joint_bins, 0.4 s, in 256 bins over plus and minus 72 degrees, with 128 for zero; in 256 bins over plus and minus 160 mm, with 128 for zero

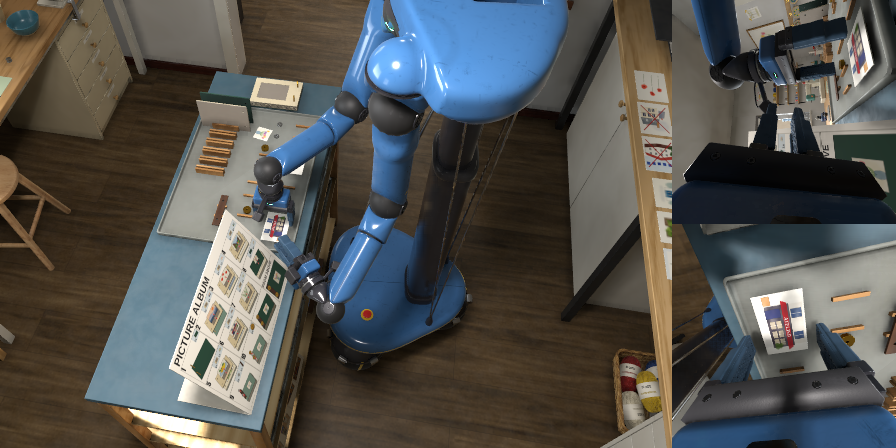R joints -50 19 78 0 -97 146, 384 146 54, 0 0 -100, 99 -10 0, 86. L joints 62 -10 78 92 -113 -40, 344 275 131, 64 -75 18, 39 11 -92, 22. Torso joints 802. Base. Camera 155 1089 1510, 3 -54 -84, -100 -6 1

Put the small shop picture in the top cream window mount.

128 128 122 128 134 128 233 128 128 128 128 128 128 60 128 128 128 128
